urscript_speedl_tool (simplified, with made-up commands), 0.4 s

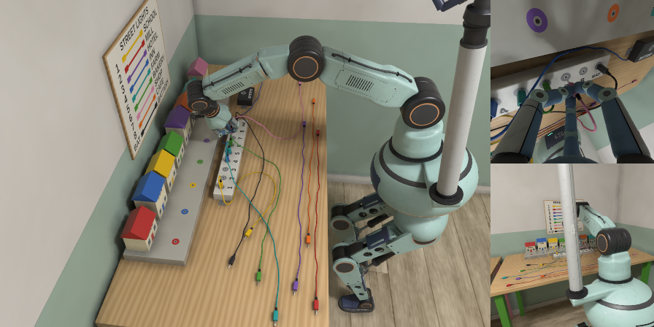R -76 951 1175, 34 86 39, 58 -52 63, 3, tips 0 -5 144, 12 4 146, -11 3 146. Base. Camera 1790, -1 69 72, 100 2 0

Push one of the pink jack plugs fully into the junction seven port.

speedl(in_tool([-0.005, -0.007, 0.024, 0.00, 0.00, 0.00]), a=5)
rq_move(255)
set_thumb([0.000, 0.000, 0.000])
set_index([0.000, 0.000, 0.000])
set_middle([0.000, 0.000, 0.000])
set_base([0.000, 0.000, 0.000])
